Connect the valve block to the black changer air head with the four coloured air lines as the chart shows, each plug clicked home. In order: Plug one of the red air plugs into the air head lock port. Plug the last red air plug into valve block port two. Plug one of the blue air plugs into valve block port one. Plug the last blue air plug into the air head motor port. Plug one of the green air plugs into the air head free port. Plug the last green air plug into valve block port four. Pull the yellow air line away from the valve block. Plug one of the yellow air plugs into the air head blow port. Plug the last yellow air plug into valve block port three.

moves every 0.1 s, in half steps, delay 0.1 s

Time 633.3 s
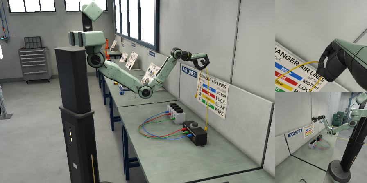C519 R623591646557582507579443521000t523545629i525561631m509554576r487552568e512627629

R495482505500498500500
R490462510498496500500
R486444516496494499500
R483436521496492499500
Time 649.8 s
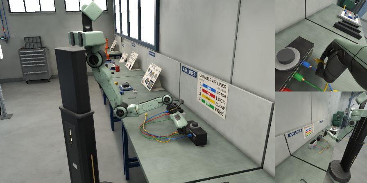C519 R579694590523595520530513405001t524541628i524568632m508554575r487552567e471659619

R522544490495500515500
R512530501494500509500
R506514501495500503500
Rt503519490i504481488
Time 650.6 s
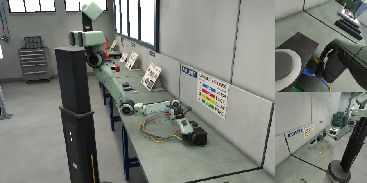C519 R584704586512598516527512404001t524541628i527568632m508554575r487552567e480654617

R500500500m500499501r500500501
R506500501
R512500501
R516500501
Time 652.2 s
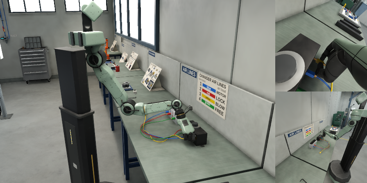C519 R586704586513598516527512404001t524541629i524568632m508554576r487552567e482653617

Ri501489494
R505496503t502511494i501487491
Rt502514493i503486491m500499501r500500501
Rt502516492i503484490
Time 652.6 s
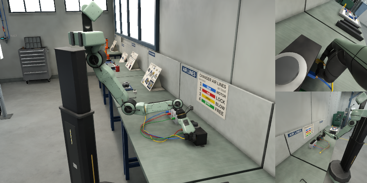C519 R588704586512598516527512404002t524540629i524568632m508555575r487552566e483653617

R504500501t502519490i504481488
R517500506500502498500t503520489i504480487
R534500513501504494500i503480486
R532500513
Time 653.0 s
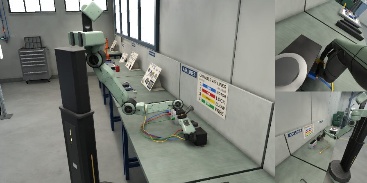C519 R589704587513598516526512404001t523541629i525568632m508554576r487552567e484652617

R523500509
R513500505t503519489
R505500503
R502500502
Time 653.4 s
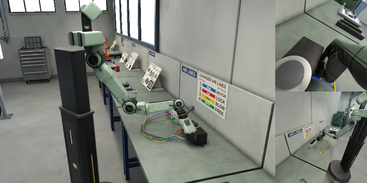C519 R590704587515598516525512404001t522541628i524568632m508554576r487552567e486651618

R498500500
R498500502500500500500
R500500502t502518490i504481487
Rt502514493i504484490
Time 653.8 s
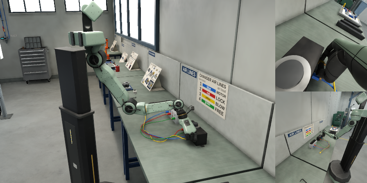C519 R590704587515597516525512404001t522541628i524568632m508554576r487552567e484652618

Rt502516491i504482488
Rt502515492i504484490
Rt501507497i502493496
Rt500499500i500500501
Ri500501500
Rt500499500
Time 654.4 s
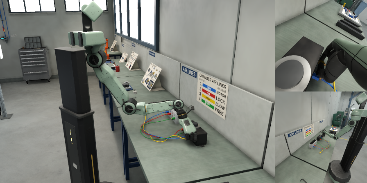C519 R590704587515597516525512404002t522541628i524569632m508554576r487552567e485652618

Rt500499500i500501499
Rt500497500i500502500
Rt500495500i499504500
Rt500496500i499504500
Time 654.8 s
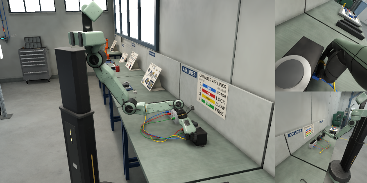C519 R590704587515597516525512404005t522538628i524571632m508554576r487552567e485652618

Rt500499500m500500501r500500501
Rt500502500i500502499m500499506r500498505
R496484499t500503500i500500499m500498509r500499506
R494466501t500502500i500501499m500498509r500499506
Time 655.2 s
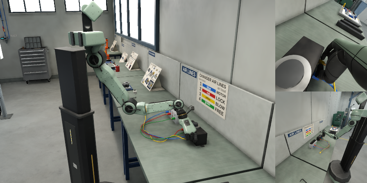C519 R590704587515598516525512404008t522537628i524575631m508553579r487551570e485652618

R479454514498496500500m500500507r500499506
R460452534496490499500t500499501i500502500m500501505r500498505
R445468558494484501500t500499500i500501500m500500503r500498505
R433488576492482500500t500498500i500501500m500500502
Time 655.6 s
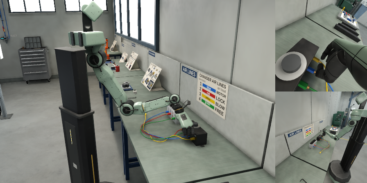C519 R585695591515598515528510405007t522538629i524576631m508552587r487550577e480655619

R429500585490480500500t500498500i500501500
R429502585490478500500
R427502585492478498500t500498500i500502500
R427502583494478499500t500499500i500501500
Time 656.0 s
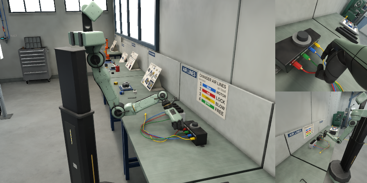C519 R568693610515598509544502410010t522536629i524577631m508552589r487548580e463663626

R429502585494478499500t500497500i499502500
R430504587494478499500t500499500
R434506588497478497500t500497500i499503500
R436508589497478497500t500499500i500501500
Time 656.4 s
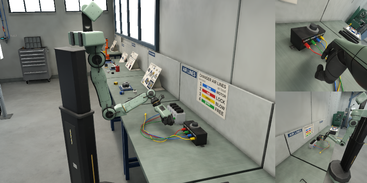C519 R552694628516599506558496419013t522534629i523579631m508552589r487548580e444667628

R438510591499478496500t500498500i500502499
R441510594501476496500
R445512595503476497500t500498500
R447514595505476497500i500501500
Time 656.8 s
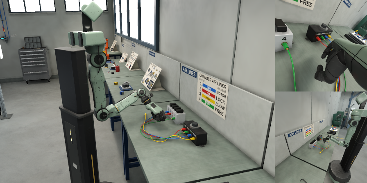C519 R538695648518598507571492430016t522532629i523581630m508552589r487548580e431668625

R451516596507476497500
R455518597509476498500
R457520597511476498500
R458522600511476498500
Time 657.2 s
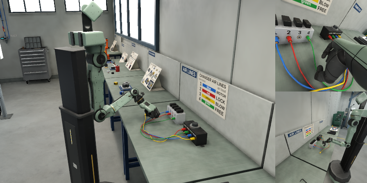C519 R527699669520597514582492443017t522531629i523582630m508552589r487548580e426667621

R460522600511476498500
R461520598513476499500
R462520592512478501500
R465518587510478500500
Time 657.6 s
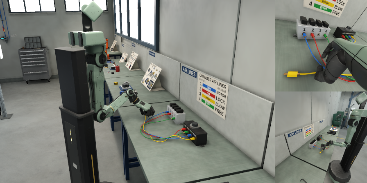C519 R518703690518595524590494457017t522531629i523582630m508552589r487548580e426667619

R473514568508482502500
R482510547506488501500
R490506527
R496502509504498501500
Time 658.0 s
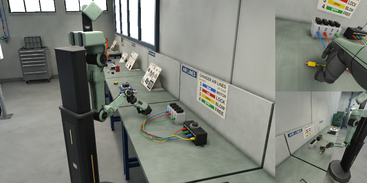C519 R512706704515594530594496467017t522531629i523582630m508552589r487548580e428667621

hold
hold
R506508509
R510518519500502500500
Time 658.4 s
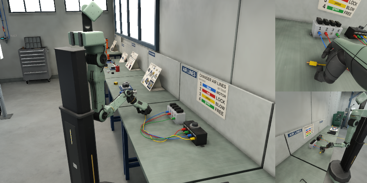C519 R512706704514594531594496467017t522531629i523582630m508552589r487548580e428667621

R510528522
R506534518500502500500
R504530511
R501522504
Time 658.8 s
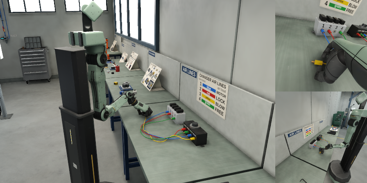C519 R514712709515594531594497465017t522531629i523582630m508552589r487548580e430668624

R500512500
hold
hold
Rt500501501i500499500
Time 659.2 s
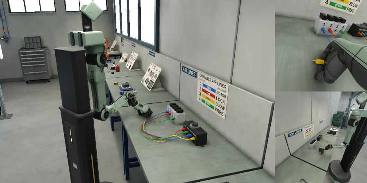C519 R514714709515594532594497465017t523531628i523582630m508552589r487548580e430668625

Rt500504501i501496500
hold
Ri500496500
Rt499502501i500496501
Rt499502501i500496501
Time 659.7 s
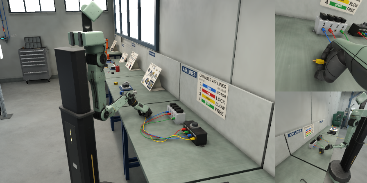C519 R514714709515594532594497466012t523534628i524578630m508552589r487548580e430668625

Rt499502501i500495500
Rt499503501i501495500
Rt499503501i501495500
Rt499503501i501495500
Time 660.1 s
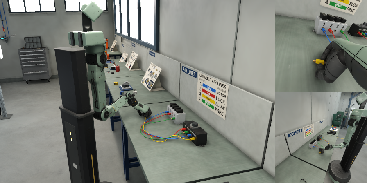C519 R514714709515594532594497465007t523536628i524573631m508552589r487548580e430668625

Rt499501499i500497498
Rt500509496i501490494m500500497r500500497
Rt501516492i503484490m500499496r500500496
Rt502519492i504483490
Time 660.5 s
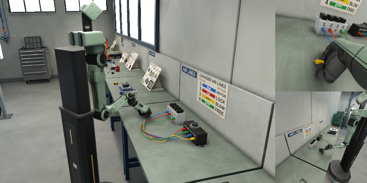C519 R514714709515594532594497465004t523537628i524570630m508552589r487548579e430668625

R500506498t502520491i504483490m500500496r500500496
Rm500500496
Rt501520491m500500496r500500497
Ri503483491m500500496r500501497
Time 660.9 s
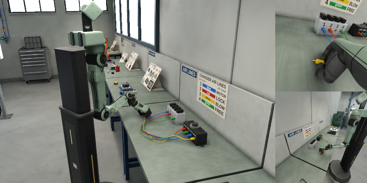C519 R514714709515594531594497465002t523539628i525568629m508552583r487549574e430668625

hold
R500504498m500500496r500501497
R500490498
R503470497500502500500t502519490m500501498r500501497
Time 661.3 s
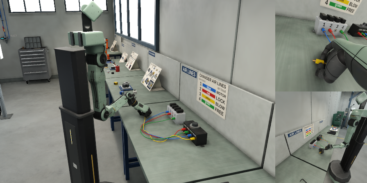C519 R514714709515594531594496465002t523539628i526568629m508552580r487549571e430668625

R507446485500510502500t502517491i501484491m500502498
R512432472500520502500t501513493i500488493r500501498
R518430463499528504500t501509495i500492496m500501498r500501498
R524434456499534504500t501511494i501490494m500501499r500502499
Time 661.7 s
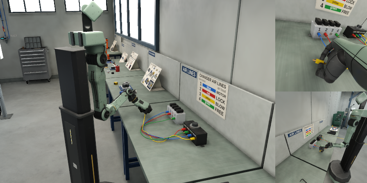C519 R516703706517594530591497458002t523540628i525568630m508553576r487551568e431668626

R528440453499538504500t502513493i503488493
R532448454499538504500t502515492i503486492
R542460456499536506500t502517491i503485491
R552472458499536506500t502519490i501483489r500499500
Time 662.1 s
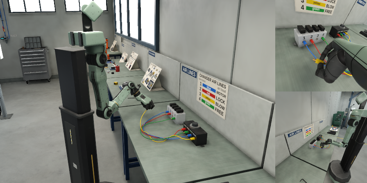C519 R521691697521594526579500438002t523540628i526568631m508554575r487552567e436667632

R562488460499538504500i499483489
R571502464500538502500
R581514466502538502500
R587524467501536504500
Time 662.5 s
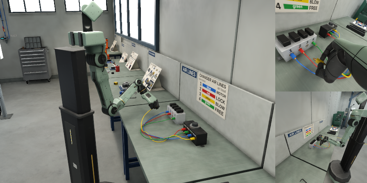C519 R536687687524595520555503417002t523540628i524568631m508554575r487552567e446665641

R586532469501534506500
R582536472498530508500
R561544484495520513500
R540548496494510517500
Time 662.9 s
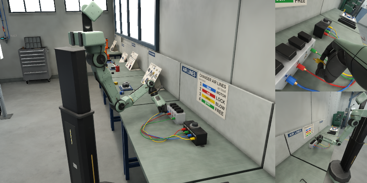C519 R553693681524596515534506406002t523540628i525568631m508554575r487552567e462660649

R522542501497502516500
R514530503498500512500
R506516501498500508500
hold
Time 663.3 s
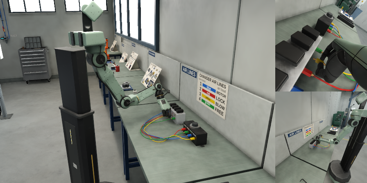C519 R561703680512599509527506404002t524540628i525568631m508554575r487552567e471655654

Rt502516491i503484490
Rt501512494i502488493r500501499
Rt501508496i501492495m500500499
R504498501t500507497
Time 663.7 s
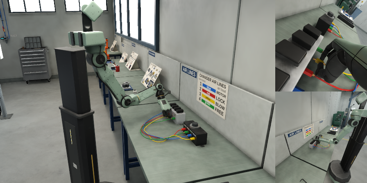C519 R561704680511599509527506404002t524540628i525568631m508554575r487552567e472654654

R510496502i502493496m499500500r500500501
R512496502m500500501
R512498502
R510500502
